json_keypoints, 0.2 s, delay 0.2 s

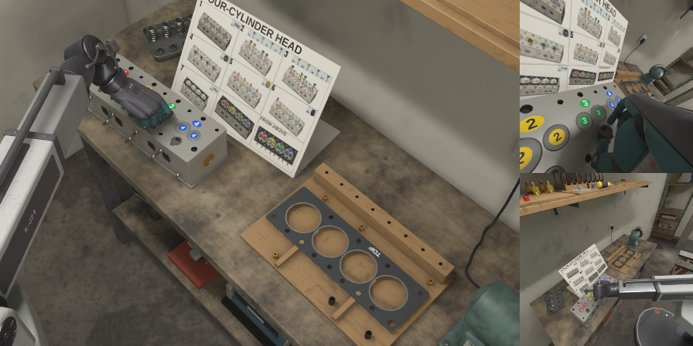R 531 423 114, 1 1 -100, 70 -72 0, 12, tips 17 26 105, 18 69 106, 6 36 83, -9 31 75, -18 31 67. Base. Camera 266 -555 1274, 29 51 -81, 87 -50 0
{"arm": {"points": [530.5, 422.2, 233.6, 520.4, 434.6, 113.6, 542.3, 412.0, 113.6], "thumb": [17.3, 25.9, 104.6], "index": [17.5, 69.3, 105.6], "middle": [6.4, 35.6, 82.7], "ring": [-8.5, 31.4, 74.8], "little": [-18.1, 31.2, 67.5]}, "base": [0.0, 0.0, 0.000]}

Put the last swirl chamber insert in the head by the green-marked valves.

{"arm": {"points": [531.8, 422.9, 250.2, 519.2, 436.2, 130.2, 543.9, 409.4, 130.2], "thumb": [16.3, 22.9, 104.6], "index": [17.0, 71.8, 105.7], "middle": [6.1, 36.5, 85.5], "ring": [-8.8, 31.4, 76.9], "little": [-17.9, 32.7, 70.4]}}
